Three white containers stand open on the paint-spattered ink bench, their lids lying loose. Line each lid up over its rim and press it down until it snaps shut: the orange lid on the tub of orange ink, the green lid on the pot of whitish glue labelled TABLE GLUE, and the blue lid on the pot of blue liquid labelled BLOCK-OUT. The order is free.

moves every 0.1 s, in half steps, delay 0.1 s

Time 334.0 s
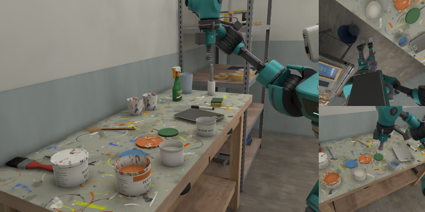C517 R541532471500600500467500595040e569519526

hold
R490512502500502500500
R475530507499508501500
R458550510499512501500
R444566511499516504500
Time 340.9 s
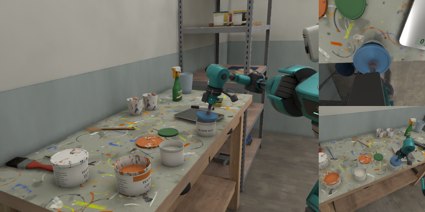C517 R552599536477597505532503595000e615573574

R494512503
R490504505500500497500
R492504503497500492500
R494506503492500488500
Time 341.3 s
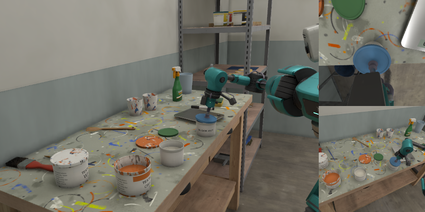C517 R550602536479598504532503595000e615573575

R496506502492500485500
R497508500494500486500
R500512500494500492500
R500518500497500497500
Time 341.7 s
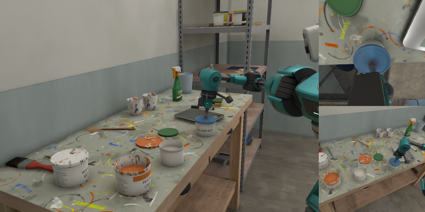C517 R550604536489599499532504595000e612572574

R500526500
R499536499e501506499
R499536499e501508499
R500532500
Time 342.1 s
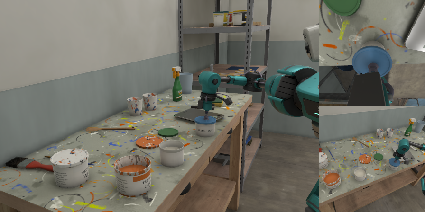C517 R550606536489599498532505595000e612572574

R500534500
R500530500
R500520500
R500506500
R501496501
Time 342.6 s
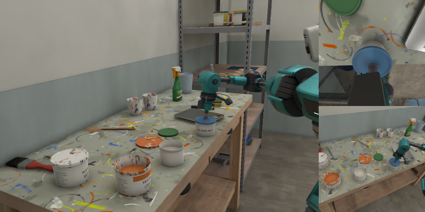C517 R550606536490599498532505595000e612572574

R501488501
R501486499
hold
hold
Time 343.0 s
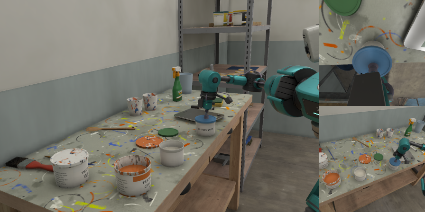C517 R550604536490599498532505595000e612572574

hold
R500506500501500501500
R500512500503498500530
R500510500
hold
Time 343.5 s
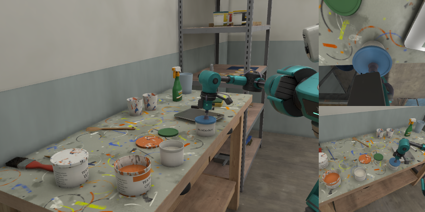C517 R550606536490600499532504595000e612572574

hold
hold
hold
R500502500
R500492500
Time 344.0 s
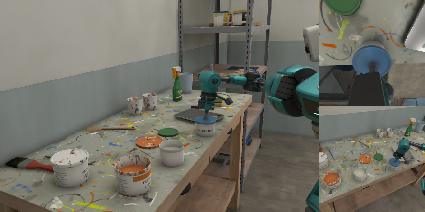C517 R550606536490599499531504595040e612572574

R499482501
R487474502
R470470503500500497500
R446474505
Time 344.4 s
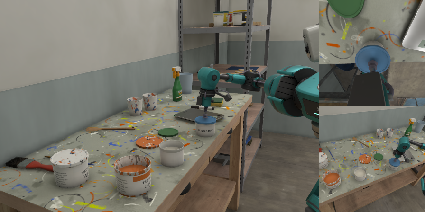C517 R548601537490600499531504595040e611571574

R424482509501500496500
R413494510501500496500
R408506511501500496500
R408520511501500496500
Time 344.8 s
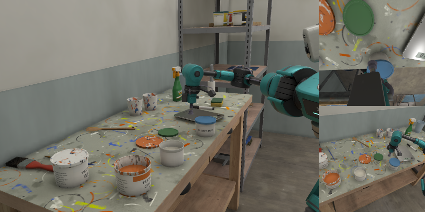C517 R531598538494600499532502595040e597565571

R413532510501500496500
R424542509501500496500
R438546508e449490470
R456542506501500499500
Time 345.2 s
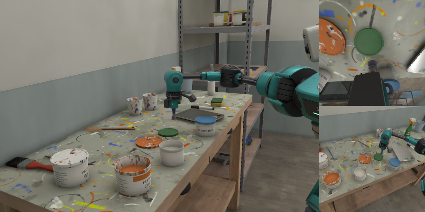C517 R513606541499600500532501595040e582562563

R475534504
R489522503
R496508502500500500500
hold
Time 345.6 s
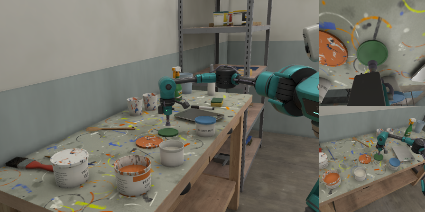C517 R508612541500600500532500595040e576562559

R500502500
hold
hold
hold
R500516500500500500460
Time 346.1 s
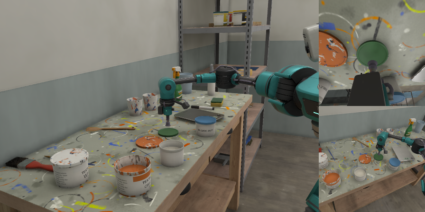C517 R508612541500600500532500595040e576562559

R500532500
R500534500
R500528500
R500522500
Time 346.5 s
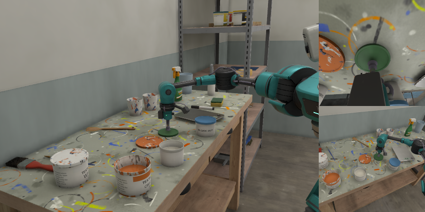C517 R508618541500600500532500595000e575563559

R500514500
R500508500
hold
R500498500
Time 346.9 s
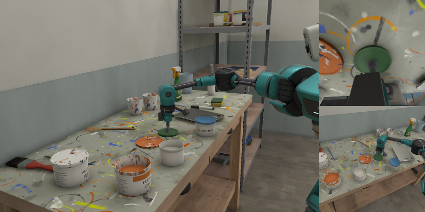C517 R508619541500600500532500595000e575564558

R501484499
R501462484499500501500
R503448467
R502448445500500503500
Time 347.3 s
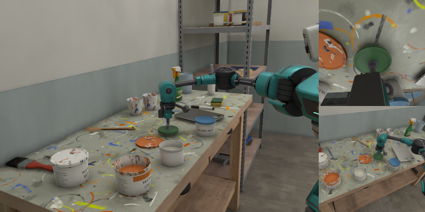C517 R508614539499600500532501595000e576563559

R501450425499500504500
R503456414499500504500
R504462409497500506500e479480481
R504468406497500506500e473476476
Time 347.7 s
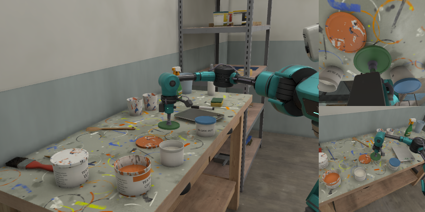C517 R509604522496600499532502595000e573560556

R504470406499500504500
R504474406499500504500
R504476404497500506500
R504480404497500506500
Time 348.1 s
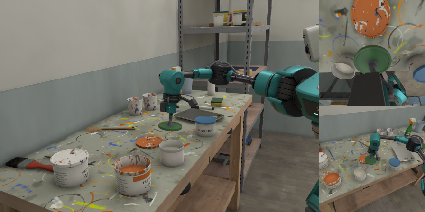C517 R510597501492600498532504595000e567556550

R504484404499500504500
R504488409499500504500
R503492419499500504500
R502496439
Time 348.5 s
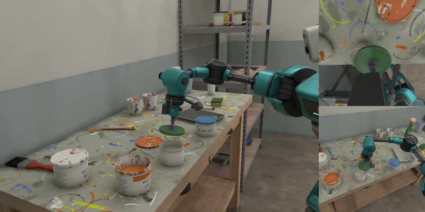C517 R511594480488599498532506595000e559553539

R501500457499500501500e486490474
R500502476
R501500490499500501500
hold
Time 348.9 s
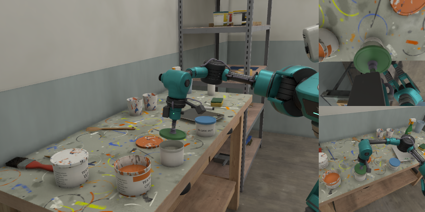C517 R511594472487599497532507595000e556551532

R500500500
hold
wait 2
R500522500500498500500
R500542500
